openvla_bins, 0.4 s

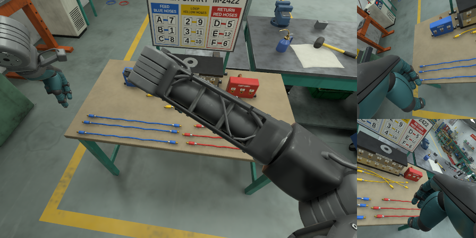R 20 -44 526, 8 61 79, 60 -67 45, 28, tips 15 25 124, 23 68 125, 6 68 125, -10 40 66. L -353 -61 537, 3 77 63, 38 58 -72, 28, tips 15 -25 125, 23 -68 125, 7 -68 125, -10 -40 66. Base. Camera 1652, 0 -58 -82

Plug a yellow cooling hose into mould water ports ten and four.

128 128 128 128 128 128 74 128 128 128 128 128 128 128 128 128 128 128 128 128 128 128 128 128 128 73 128 128 128 128 128 128 128 128 128 128 128 128 215 132 118
